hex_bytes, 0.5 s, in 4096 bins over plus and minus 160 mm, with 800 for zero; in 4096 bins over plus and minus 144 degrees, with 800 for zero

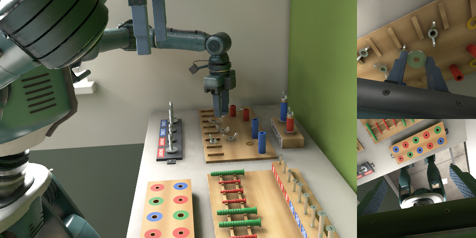R -50 104 650, 0 100 0, -18 0 -98, 110. L 104 414 1129, 1 100 0, 60 -1 80, 32. Base. Camera 1333, -3 36 93, 100 7 0

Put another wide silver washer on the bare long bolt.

800800800800800800000C1453063A7FD802752FF0800800800
